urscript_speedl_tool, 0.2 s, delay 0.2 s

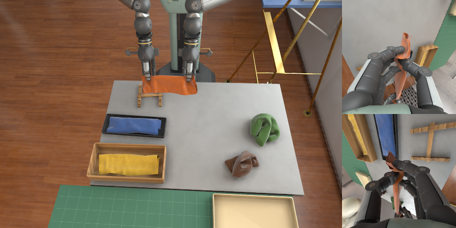R -136 894 784, 3 88 -47, 4 47 88, 0, tips 0 -7 145, 23 -3 143, 0 10 149, -23 -2 144. L 50 893 772, -7 87 -48, -5 -48 -87, 0, tips 0 6 145, 23 3 143, 0 -10 150, -23 6 144. Base. Camera 1870, -3 84 54, 100 4 0

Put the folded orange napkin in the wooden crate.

speedl(in_tool([0.002, 0.001, -0.002, 0.00, 0.00, 0.00]), a=5) # right
rq_move(255) # right
set_thumb([0.000, 0.000, 0.000]) # right
set_index([0.000, 0.000, 0.000]) # right
set_middle([0.000, 0.000, 0.000]) # right
set_ring([0.000, 0.000, 0.000]) # right
speedl(in_tool([-0.002, -0.001, -0.002, 0.00, 0.00, 0.00]), a=5) # left
rq_move(255) # left
set_thumb([0.000, 0.000, 0.000]) # left
set_index([0.000, 0.000, 0.000]) # left
set_middle([0.000, 0.000, 0.000]) # left
set_ring([0.000, 0.000, 0.000]) # left
set_base([0.192, -0.109, 0.00])
